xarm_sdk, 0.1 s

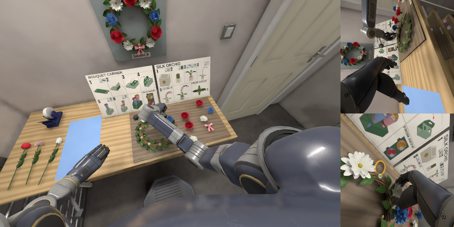R 537 -84 65, -7 -41 -91, 98 -17 0, 25, tips 15 26 124, 24 67 125, 6 66 125, -10 41 61, -22 40 55. L 324 291 135, 64 24 -73, -44 89 -9, 96, tips 15 12 123, 21 -106 124, 4 -106 125, -13 -107 122, -28 -104 102. Base. Head -15 55. Camera 102 -18 709, 55 -15 -82, -26 -97 0
right.set_servo_cartesian([537.3, -83.9, 65.5, 179.9, 24.4, 79.9])
right.set_gripper_position(222)
right.move_thumb(15.3, 26.4, 124.3)
right.move_index(24.0, 67.1, 124.6)
right.move_middle(6.4, 65.7, 124.9)
right.move_ring(-9.7, 41.2, 60.8)
right.move_little(-21.7, 40.5, 55.3)
left.set_servo_cartesian([324.2, 291.0, 134.5, -172.6, 42.9, -148.7])
left.set_gripper_position(850)
left.move_thumb(15.1, 12.0, 123.1)
left.move_index(21.1, -105.7, 124.2)
left.move_middle(4.0, -106.2, 125.3)
left.move_ring(-12.5, -106.9, 121.5)
left.move_little(-28.1, -104.4, 102.2)
base.move(0.0, 0.0, 0.0)
head.move(-15.1, 55.0)

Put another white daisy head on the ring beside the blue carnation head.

right.set_servo_cartesian([537.3, -83.9, 65.6, 179.9, 24.4, 79.9])
right.set_gripper_position(259)
right.move_thumb(15.3, 23.8, 124.3)
right.move_index(24.0, 70.2, 124.6)
right.move_middle(6.4, 68.8, 124.9)
right.move_ring(-9.8, 41.7, 61.4)
right.move_little(-21.5, 40.5, 55.3)
left.set_servo_cartesian([324.3, 291.0, 134.5, -172.7, 42.9, -148.7])
base.move(0.1, 0.1, 0.0)
